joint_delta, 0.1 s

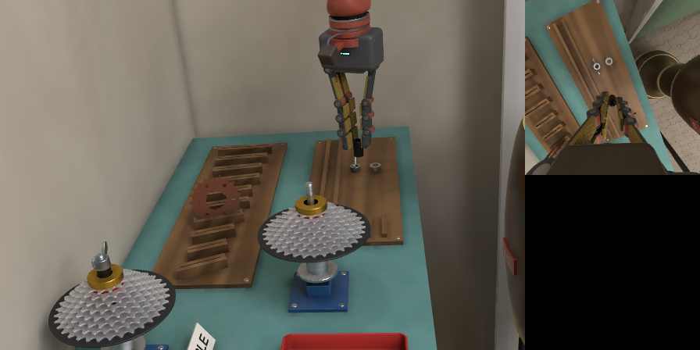R joints 33 0 47 104 -2 29 84, 390 -241 106, -1 -1 -100, -90 44 0, 15. Torso joints 255. Base. Camera 445 867 577, 9 -90 -43, -99 -4 -12

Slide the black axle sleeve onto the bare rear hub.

R440473491522510517519495
